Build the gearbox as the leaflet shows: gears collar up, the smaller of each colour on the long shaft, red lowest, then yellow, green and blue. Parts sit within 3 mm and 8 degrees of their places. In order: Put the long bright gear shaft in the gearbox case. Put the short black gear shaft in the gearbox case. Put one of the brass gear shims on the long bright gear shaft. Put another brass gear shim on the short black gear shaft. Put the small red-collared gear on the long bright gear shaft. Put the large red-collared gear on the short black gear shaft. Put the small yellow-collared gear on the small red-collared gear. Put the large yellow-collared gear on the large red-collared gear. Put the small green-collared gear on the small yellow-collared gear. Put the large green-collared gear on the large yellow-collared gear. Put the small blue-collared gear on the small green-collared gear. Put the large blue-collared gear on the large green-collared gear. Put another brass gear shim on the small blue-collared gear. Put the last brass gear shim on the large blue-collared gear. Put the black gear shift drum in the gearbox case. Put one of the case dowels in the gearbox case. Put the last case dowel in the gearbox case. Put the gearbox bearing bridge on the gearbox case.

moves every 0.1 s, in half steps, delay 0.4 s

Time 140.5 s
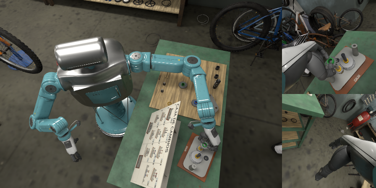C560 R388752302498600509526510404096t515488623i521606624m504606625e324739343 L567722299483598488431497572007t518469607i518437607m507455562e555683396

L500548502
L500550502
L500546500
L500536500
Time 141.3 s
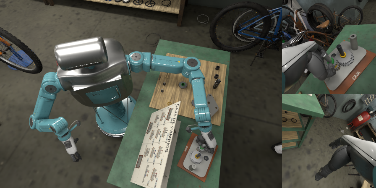C560 R388752302498600509526510404096t515488623i521606624m504606625e324739343 L567737299483598488431497572007t518469607i518437607m507455562e555687396

hold
Lt501487493i503513493
Lt500495498i501505498
Lt500501500i499500500
Lt499502500i499499500
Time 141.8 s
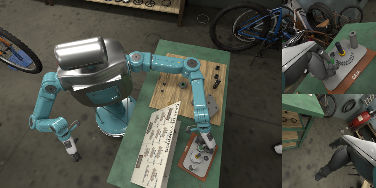C560 R388752302498600509526510404096t515488623i521606624m504606625e324739343 L567739299483598488431497572007t518469607i518437607m507455562e555688396

Lt499503501i499498500
Lt500503501i500497500
Lt500503500i500496500
Li500497500m500501503
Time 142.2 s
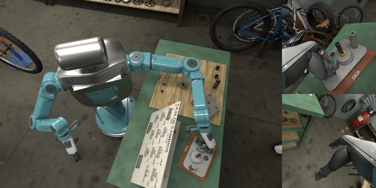C560 R388752302498600509526510404096t515488623i521606624m504606625e324739343 L567739299483598488431497572009t518470607i518437607m507455562e555688396

Lm500501507
Lm500501509
hold
Lm499500505
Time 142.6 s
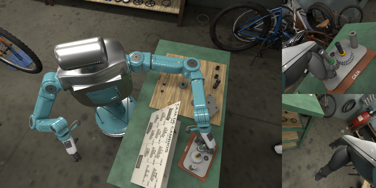C560 R388752302498600509526510404096t515488623i521606624m504606625e324739343 L567739299483598488431497572014t518473607i518433608m507455562e555688396

L500498500
L500482500m500500502
L500460500
L500436500
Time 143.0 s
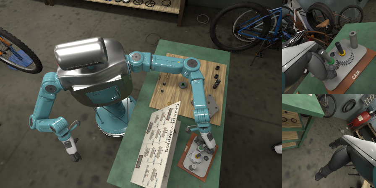C560 R388752302498600509526510404096t515488623i521606624m504606625e324739343 L567739299483598488431497572015t518474607i518432608m507457572e555688396

L501422504t499502499i499499500e500474502
L500420522500508500500
L498428547500518500500
L495458578500526500500
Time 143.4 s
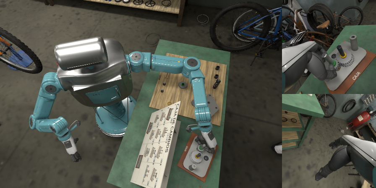C560 R388752302498600509526510404096t515488623i521606624m504606625e324739343 L567733299483598488431497572015t518474607i518432608m506457574e555687396

L493486599500530500500
L492508609500532500500
L491518611500534500500
L491526611500534500500
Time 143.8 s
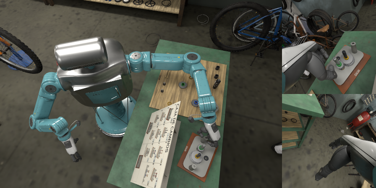C560 R388752302498600509526510404096t515488623i521606624m504606625e324739343 L566717306482598489437497578017t517476606i517431608m506457574e556683401

L493528611498534502500e472512598
L493530611500534502500
L492530609500534502500
L492530609500534502500
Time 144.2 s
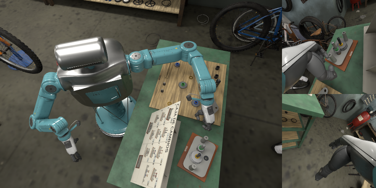C560 R388752302498600509526510404096t515488623i521606624m504606625e324739343 L565719329481598493457498590017t517476606i517431608m506457574e555684423

L493530611500534502500e455516571
L493528611500534500500e456520560
L492528609500534500500e455518556
L492530609500534502500e458518548
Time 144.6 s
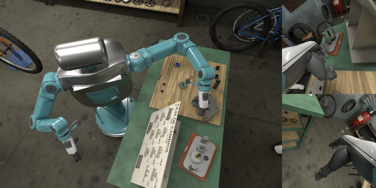C560 R388752302498600509526510404096t515488623i521606624m504606625e324739343 L563725353480598497481499598017t517476606i517431608m506457574e548686443

L493530611500534502500e458514542
L492532609500532500500e458514538
L493532603502530500500e463514531
L493530590502528502500
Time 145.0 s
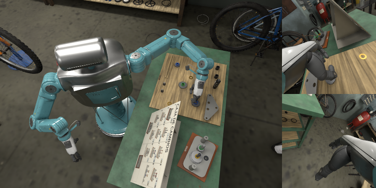C560 R388752302498600509526510404096t515488623i521606624m504606625e324739343 L561731376480598501505500600017t517476606i517431608m506457574e538689458

L495528574502524502500
L497524553502518500500
L498520535500512500500
L501514518
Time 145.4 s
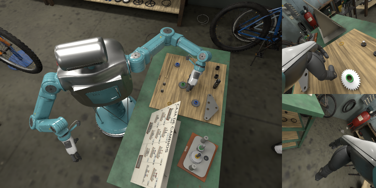C560 R388752303498600509526510404096t515488623i521606624m504606625e324739343 L560738399481598505528501596017t517476606i517431608m506457574e529693466

hold
hold
hold
L494514501502500500500
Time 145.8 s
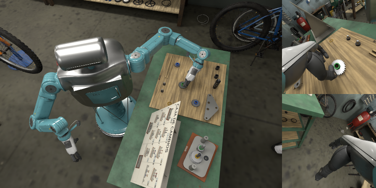C560 R388752302498600509526510404096t515488623i521606624m504606625e324739343 L559742409481598507539501592017t517476606i517431608m506457574e525694469

L488530502
L490540504
L494540501
L498532500
L500522500
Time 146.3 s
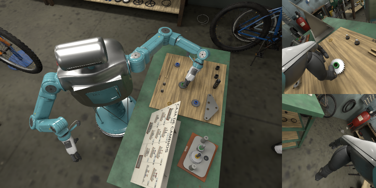C560 R388752302498600509526510404096t515488623i521606624m504606625e324739343 L559744409481598508539500592017t517476606i517431608m506457574e525694469

L500512500
hold
hold
Lt500498500i500503500
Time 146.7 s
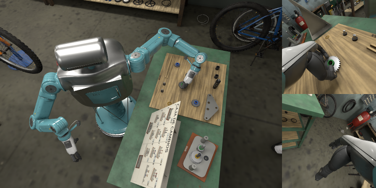C560 R388752302498600509526510404096t515488623i521606624m504606625e324739343 L557752410481598508539500592017t517476606i517431608m506457574e524696469

Lt501496500i501505500
hold
Lt501496500i501505500
Li500505500
Lt499502500i500505500
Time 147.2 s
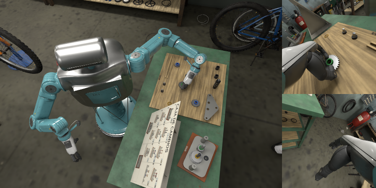C560 R388752302498600509526510404096t515488623i521606624m504606625e324739343 L557753410481598508539500592016t517475606i517432608m506457574e524697469

Lt500499499i500503498
Lt501491497i502509495m500500498
Lt502483493i503514491m500500497
Lt501482492i503515491m500500497
